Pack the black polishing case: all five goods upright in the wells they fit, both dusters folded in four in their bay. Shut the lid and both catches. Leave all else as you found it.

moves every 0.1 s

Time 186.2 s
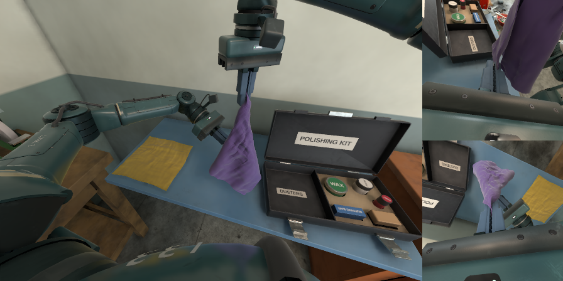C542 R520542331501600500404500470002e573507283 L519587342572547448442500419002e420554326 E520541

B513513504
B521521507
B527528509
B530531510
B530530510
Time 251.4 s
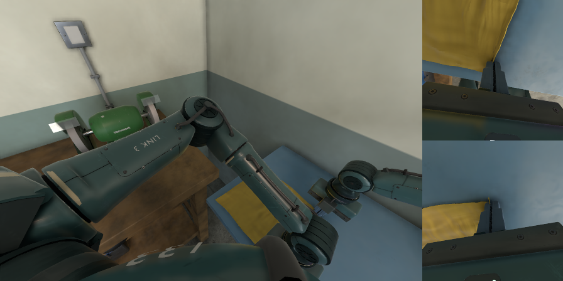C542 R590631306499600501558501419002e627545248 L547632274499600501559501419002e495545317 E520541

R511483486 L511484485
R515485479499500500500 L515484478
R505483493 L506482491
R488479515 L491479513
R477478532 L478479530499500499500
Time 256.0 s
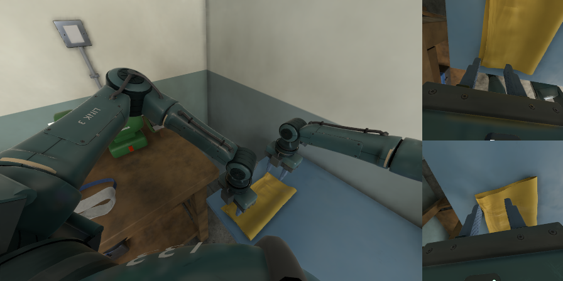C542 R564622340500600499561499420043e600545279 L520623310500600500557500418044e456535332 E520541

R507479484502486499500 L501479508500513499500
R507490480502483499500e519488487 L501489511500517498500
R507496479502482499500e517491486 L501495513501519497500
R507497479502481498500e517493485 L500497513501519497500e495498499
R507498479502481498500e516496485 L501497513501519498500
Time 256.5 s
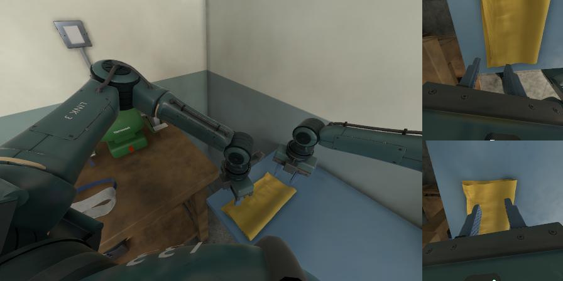C542 R567616330502600505582501442043e610539271 L520617315504600500530499405044e451532332 E520541

R506498479501481499500e516495483 L501497513501519498500
R504498481502481499500 L502497512500519497500
R503499482502482499500 L503498511500519497500
R501497484502482499500 L505497511500519497500
R499499485502481499500 L506499509500519498500
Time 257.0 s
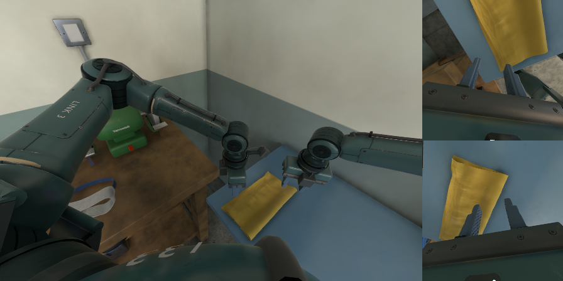C542 R569614320502600510596501474043e618536263 L522614322509600498495499400044e448532332 E520541

R496499487502481500500 L508499509500519498500
R494500489502481500500 L509499508500519497500e502502501
R492500490502481500500 L510499507499519497500e503503501
R490500491502482500500 L511500506499519497500e507502500
R488501492502482500500 L512501505499518498500e509505500
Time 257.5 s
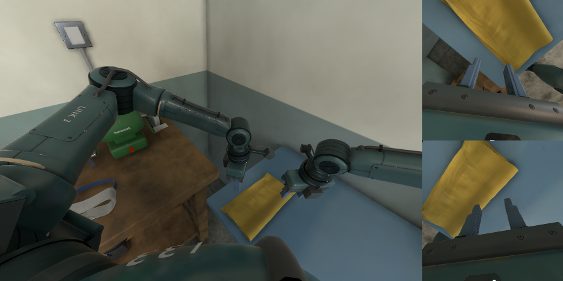C542 R566615314498599514600501508043e620537259 L527615326512599493461498408044e450535333 E520541

R487500494502481500500 L514500505500518498500
R485500495502481501500 L514500505499519498500
R484502495502481501500 L514501504499519498500
R484501496503481501500 L515501504499519497500
R484501495502482501500 L515501504499519497500
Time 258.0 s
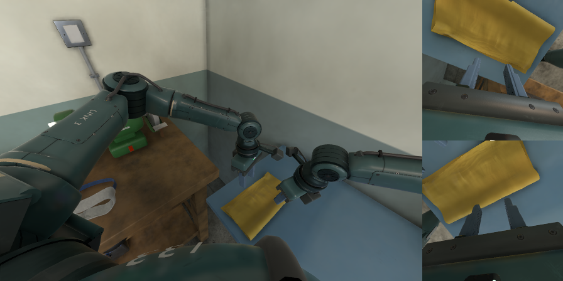C542 R558615311492598517591500542043e620537260 L534615328513598487432499427044e455539332 E520541

R485501495502484501500e497497504 L513501504499517498500
R489500497502487500500e498497503 L511500503499513499500
R494500499501492500500e500499501 L506500502499507499500
L502501501500503499500
L500500500
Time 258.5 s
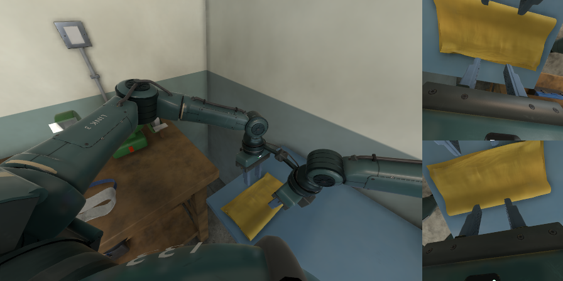C542 R553616309488598517580500559043e619538261 L539616329512598483419500442044e460542332 E520541

hold
hold
hold
R499507498501500501508 L499508500499499500508
R498516497502500502500 L498517499498499499500
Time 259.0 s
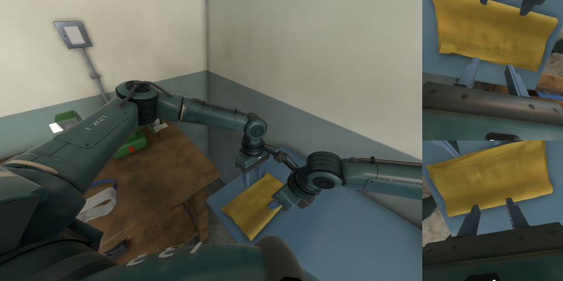C542 R553618309487597518581500559052e619539261 L538618329513598482419500441052e460542332 E520541

R497526496504499503500 L497526499496498497500
R496530496505499503500 L496530499495498496500
R496526497503499503500 L497528499496498497500
R497520500502499502500 L499521498e501511499
R498515502e496508504 L501515498
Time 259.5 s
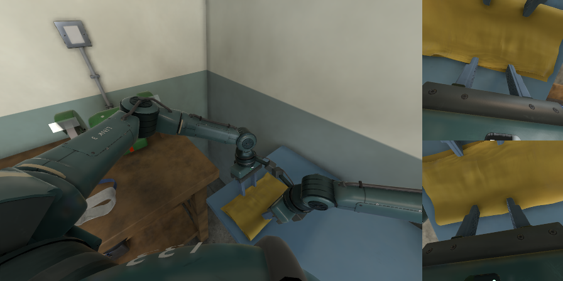C542 R551630308482596523580500560051e620547260 L537631328517596477421500439052e458551332 E520541

R498511502 L502511498500500500500
R499505502 L501506498
L500503499
R500505500
hold
R500505500500500499490 L500503499499500500490
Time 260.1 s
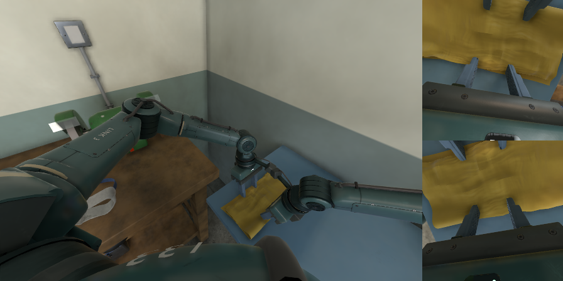C542 R551631309482595524580500560051e619548261 L538632328518596477421500439052e459552332 E520541

R500505500500500499490 L500503499499500500490
R501505500500500500490 L500503500499500501490
R502505500500501500490 L499503500500500501490
R502505500499501499490 L499503500500500501490
R501505500499500499490 L498503499499500501490
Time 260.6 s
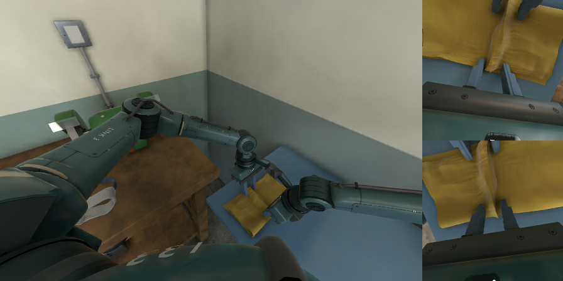C542 R550631309482595524580500560028e619548261 L538632328518596478421501439032e459552332 E520541

R501505500500500499490 L499503499499500501490
R501505500500500499490 L499503500500500501490
R501505499499500500491 L499503500500500501490
R501505499499500500493 L499503499499500501493
R502505499499500499495 L499503499499500501494
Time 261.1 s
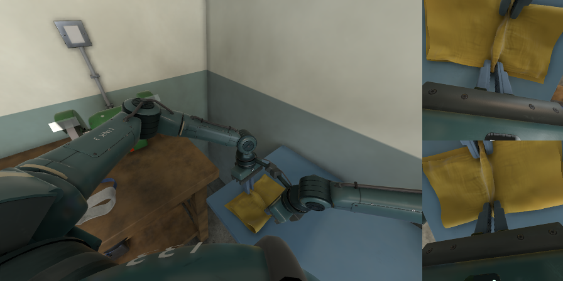C542 R550631309482595524580500560006e619548261 L538632328518596477421500439009e459552332 E520541

hold
R501505499
hold
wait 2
R501505499500500500500
hold
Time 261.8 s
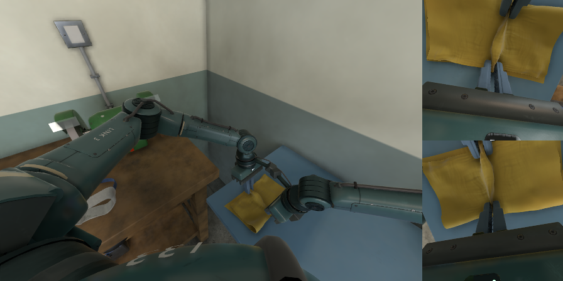C542 R550631309482595524580500560004e619548261 L538632328518596477421500439009e459552332 E520541

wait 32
R501504499
R501497499 L498496499
R501487499 L498486499
R500473500 L500472500500501500500
R499461501 L500461500e495476503
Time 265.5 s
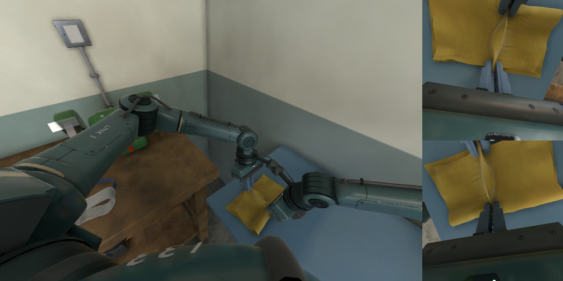C542 R550626308482596524580500560004e620545260 L538626328517596477421500439008e457549332 E520541

R499455501e503473496 L500456500e496483502
R499455500e503472495 L499455499500499500500e493476502
R496456498499497500500e502474495 L493457496500496500500e488470501
R491459494499493500500e501480496 L487459490500493501500
R486463492500488500500e498481499 L479463485499488500500
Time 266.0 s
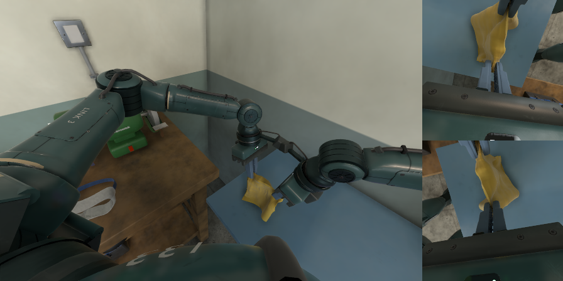C542 R548602307481596522577500564004e621532257 L535603326518596478424500435008e451535333 E520541

R482471490500484500500 L473471481499484500500
R479478489500481500500 L470480478499481500500
R478484489500481500500 L470485477500481500500
R478488489499481500500 L470488476500481500500
R478488489499481500500 L470488477499481500500
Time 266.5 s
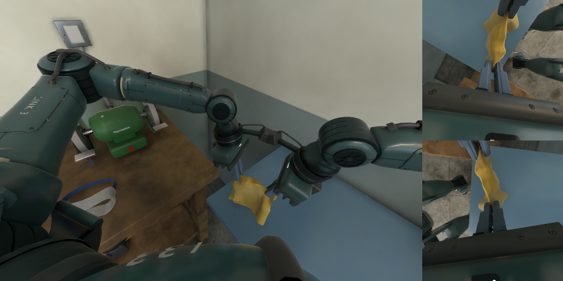C542 R538591302475596515552500585004e618527261 L520592315525596486449501414008e432527329 E520541

R478487489500481500500 L471488477499481500500
R478488490500482500500 L472488476499482501500e472488488
R480490492500484501500 L477490479500484501500e479488489
R484492494500488501500 L482492484500488501500e484491491
R491495496500493500500 L490496491499493500500
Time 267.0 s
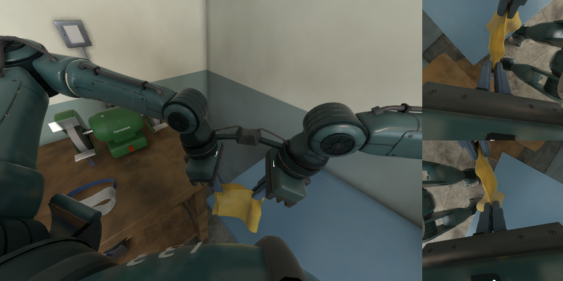C542 R527585297471596507524500597004e613525266 L506586304528596494477500403008e419521324 E520541

L496499496499497500500
hold
hold
hold
hold
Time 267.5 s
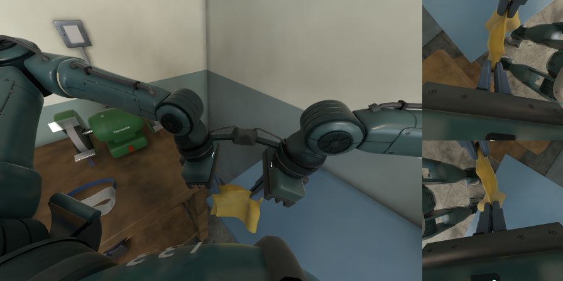C542 R527584296472596506522500598004e612524267 L505585302529596494479500402008e417521323 E520541

hold
B499498498
B497495496
B496492493
B494489491
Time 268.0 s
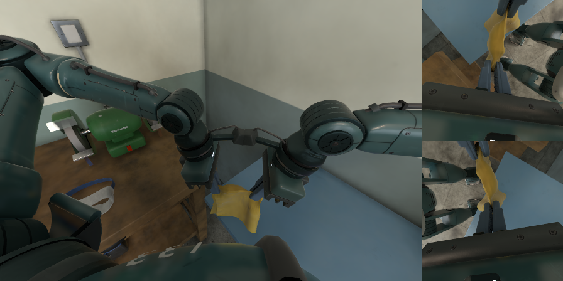C542 R527584296472596506522500598004e612524267 L505585302529596493479500402008e418521323 E520541

B493486488
B491482486
B489479484
B488477482
B487475479
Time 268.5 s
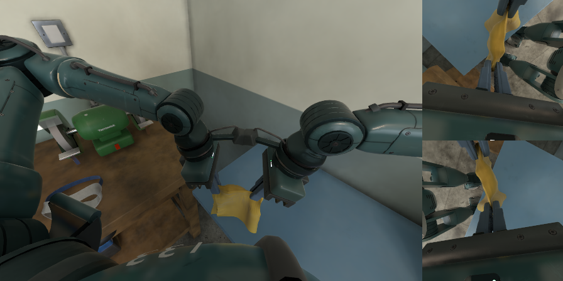C542 R527584296472596506522500598004e612524267 L505585303529596493479500402008e417521323 E520541

B485473477
B484470475
B483468473
B482466472
B481465471
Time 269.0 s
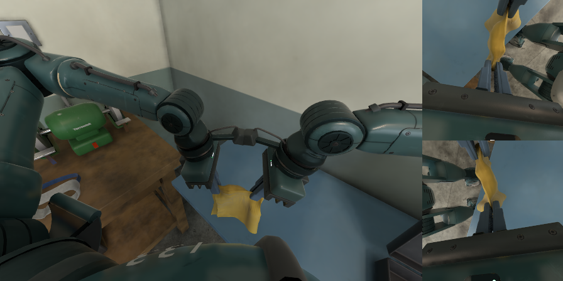C542 R527584296471596506522500598004e612524267 L505585302528596493479499402008e417521323 E520541

B480464470
B479463469
B479461468
B479461467
B478460467
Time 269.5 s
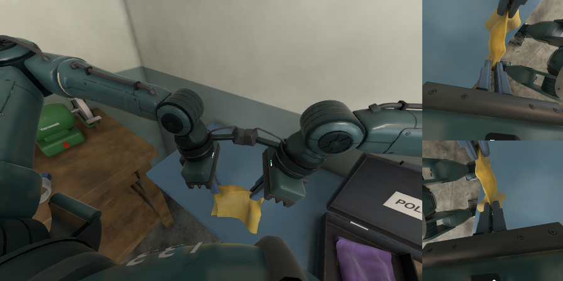C542 R527584296471596506522500598004e612524267 L505585302528596493479500402008e417521323 E520541

B478460467
B478460467
B479461467
B479462468
B480463469
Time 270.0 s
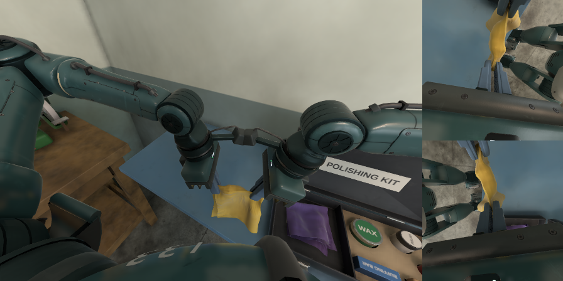C542 R527584296471596506522500598004e612524267 L505585302528596494479500402008e417521323 E520541

B480464470
B481465471
B482466472
B483468474
B484470475
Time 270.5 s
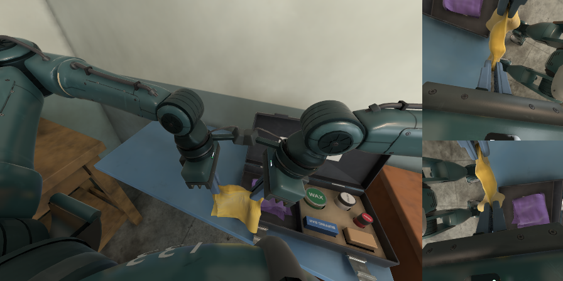C542 R527584296471596506522500598004e612524267 L505585303528596494479500402008e417521323 E520541

B485473477
B487475479
B488478482
B490480484
B491483486
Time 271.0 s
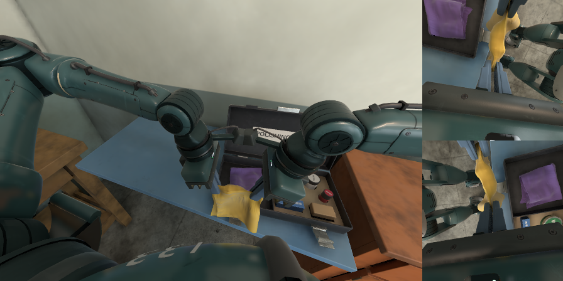C542 R527584296471596506522500598004e612524267 L505585303528596494479500402008e417521323 E520541

B493486488
B494489491
B496492494
B498496496
hold
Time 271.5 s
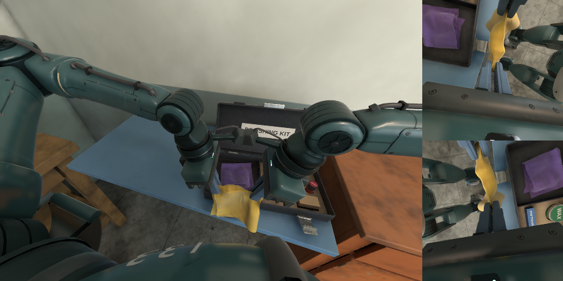C542 R527584296471596506522500598004e612524267 L505585303528596494479500402008e417521323 E520541

hold
hold
hold
hold
hold
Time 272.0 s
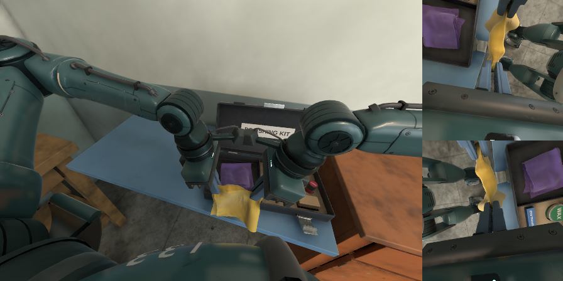C542 R527584296471596506522500598004e612524267 L505585303528596494479500402008e417521323 E520541

hold
hold
hold
hold
hold
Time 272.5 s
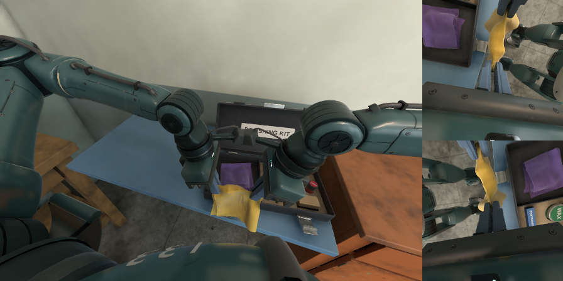C542 R527584296472596506522500598004e612524267 L505585303529596494479500402008e417521323 E520541

hold
hold
hold
hold
hold
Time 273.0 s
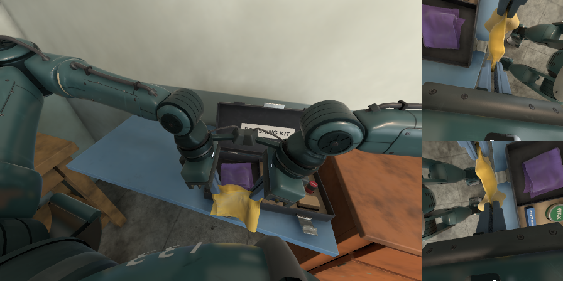C542 R527584296472596506522500598004e612524267 L505585302529596494479500402008e417521323 E520541

R501509503 L501508503
R502519507 L502518507
R503530511500499500500 L504530512
R505536516 L505536516
R506535523500499500500 L506534523
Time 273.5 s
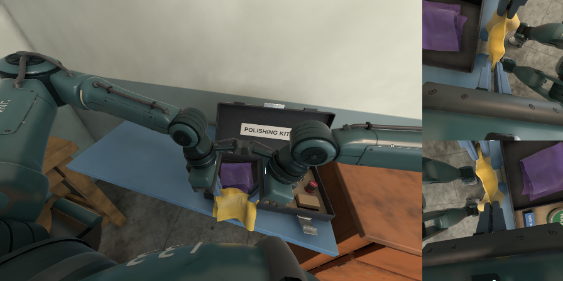C542 R528598302471596506521500598004e612531269 L507599308528596493479499402008e419527326 E520541

R507528530 L507527531e506512505
R508520536 L508519537e506508504
R509514539 L508513540e506506503
R509512540e487508511 L508512540e509507504
R508512539 L509512540501499499500
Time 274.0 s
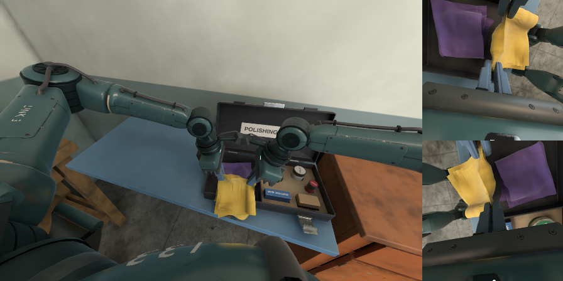C542 R532607322471596506520500598004e607539274 L511608328528596493479499402008e423533328 E520541

R508513538502500499500 L508513538502499499500
R507515535 L507514536502500500500
R507515535502500499500 L508515535502500500500
R507517533502500500500 L507516533502500499500
R506517527503500500500 L506517527503500499500e513508504
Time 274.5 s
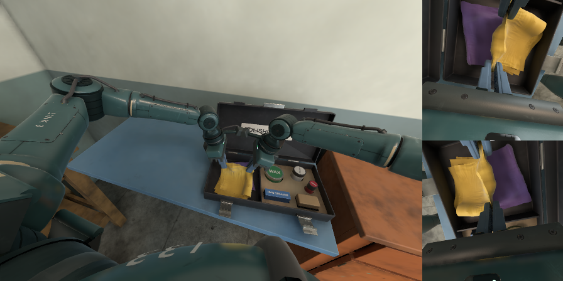C542 R536615340472596508520498598004e599546280 L515616347529596496479502402008e430539330 E520541

R504516521 L504517521
R503517516503500499500 L503517516502500500500
R503518513 L503518513502500499500
R503517511502501500500 L503516511502500499500
R502514509502501500500 L502513509502499500500
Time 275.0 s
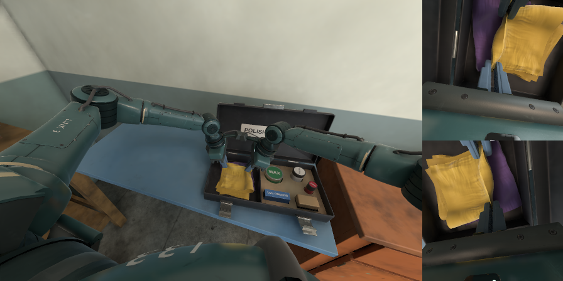C542 R538625348472595512521494598004e594552282 L517626354530595499479506402008e435545331 E520541

R501508505 L501508506
L500503502501500500500
R500500500 L500500500
hold
R500500500500500500540 L500500500500500500533
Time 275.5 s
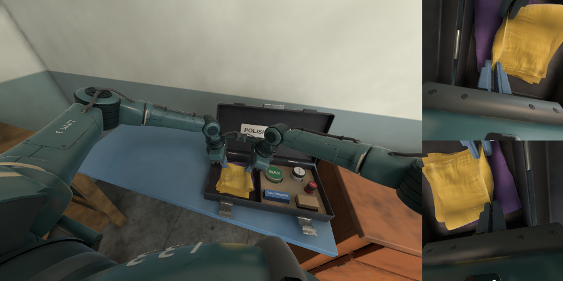C542 R538627349473595513521493598005e593554282 L517628355530595501480507402008e435546331 E520541

R500499500500500500540
R500499500500500500540 L500499500
R500499500500500500540
R500500500500500500540
R500500500500500500532
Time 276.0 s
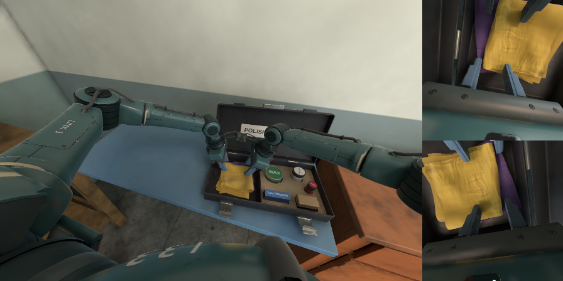C542 R538626349473595513521493598049e593554282 L517627355530595501479507402041e435546331 E520541

hold
hold
hold
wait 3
R500498500 L500498500
R500491500 L500491500
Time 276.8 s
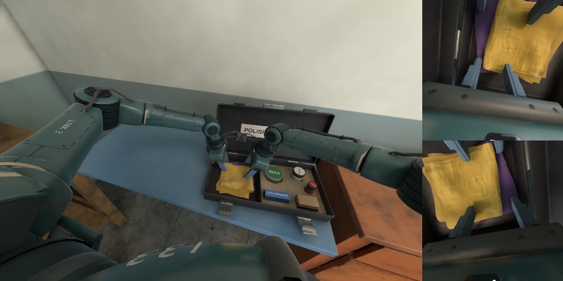C542 R538626349473595512521493598068e593554282 L517627355530595501479507402041e435546331 E520541

R500482501e503487501 L500483498
R500470501500500499500 L498478490500500502500e495485500
R501459503501500498500e503486501 L496478479500500504500e495480499
R501452508502500497500e500474502 L494484466500499506500e497481499
R502453514503500496500e493468505 L492494454499499507500e499487499
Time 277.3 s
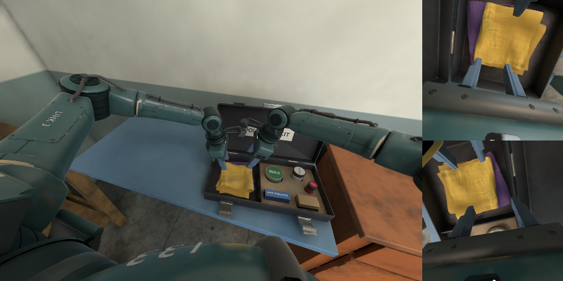C542 R538609351475596514520491598068e595544283 L516617347525597501480506402041e433537331 E520541

R501451519504501494500 L491498449499500508500e502489500
R501452520504501493500 L491498449499500507500e505489500
R500452519504501493500 L492499449499500507500
R499452517504501493500 L491499449499500508500
R500450516505501492500 L491498449500500507500
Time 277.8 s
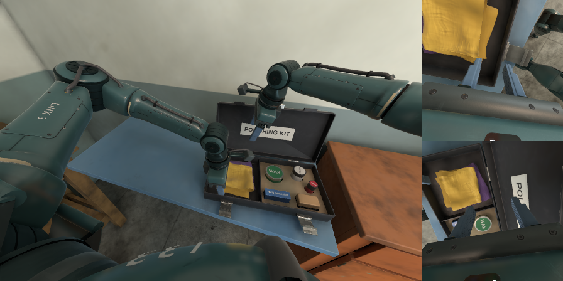C542 R539582360487597521520482596068e586528286 L511615320512599500480503402041e436532331 E520541

R505453515505501492500 L491499449500500507500
R519462519506502491500e486478500 L492499452499500506500e523495502
R532474523506502491500 L493499457499500505500
R539489523505502492500 L495500468499500504500
R538501520504502494500 L497500479499500503500
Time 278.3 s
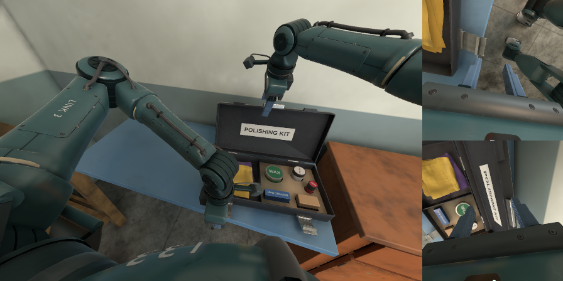C542 R550565371503595530519470593068e580520286 L507615296502600500479501402041e447531332 E520541

R530505516503501496500 L499500490
R520504510502501497500 L499500496
R509502504
hold
hold
